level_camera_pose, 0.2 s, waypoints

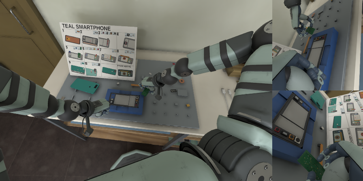R 58 568 359, 4 100 0, -83 3 56, 15, tips 15 20 91, 14 58 92, 6 37 54, -8 36 48. L -142 542 219, 0 100 1, -70 1 -71, 0, tips 18 -37 67, 14 -40 104, 5 -36 62, -8 -33 56. Base. Head -18 57. Camera 629, 0 84 54, 100 0 0
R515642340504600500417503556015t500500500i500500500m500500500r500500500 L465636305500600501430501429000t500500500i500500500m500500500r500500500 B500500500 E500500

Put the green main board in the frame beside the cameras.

R504642333505600500406504533000t500505498i501495498 E501500
